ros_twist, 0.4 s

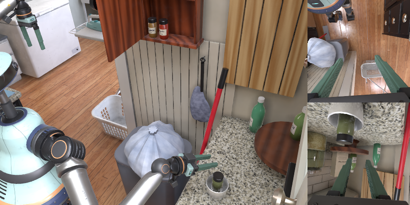R 345 -655 1059, 76 -54 -37, 58 82 -1, 34. L 382 232 1376, 0 0 -100, 0 100 0, 80. Camera -316 -841 1876, 67 43 -61, 49 -87 -7

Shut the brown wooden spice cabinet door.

right_twist: {linear: {x: 0.101, y: 0.174, z: 0.122}, angular: {x: 0.03, y: 0.06, z: 0.04}}
right_gripper: {position: 0.000}
left_twist: {linear: {x: 0.000, y: 0.000, z: 0.000}, angular: {x: 0.00, y: 0.00, z: 0.00}}
left_gripper: {position: 0.080}
